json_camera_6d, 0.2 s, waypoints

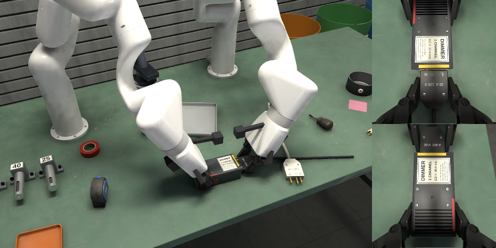R 48 135 984, 49 56 66, 30 61 -74, 66. L 183 103 1017, -46 76 46, -29 -61 74, 49. Camera 774, -3 -76 -64
{"right": {"position": [0.048, 0.135, 0.984], "rotation": [0.818, -0.559, -0.132, 0.297, 0.608, -0.736], "gripper": 0.066}, "left": {"position": [0.183, 0.103, 1.017], "rotation": [-0.843, -0.207, -0.496, -0.285, -0.610, 0.739], "gripper": 0.049}}

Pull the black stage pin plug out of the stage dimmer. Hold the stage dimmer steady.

{"right": {"position": [0.037, 0.142, 0.982], "rotation": [0.831, -0.542, -0.127, 0.287, 0.612, -0.737], "gripper": 0.050}, "left": {"position": [0.201, 0.100, 1.019], "rotation": [-0.846, -0.167, -0.506, -0.318, -0.605, 0.730], "gripper": 0.034}}
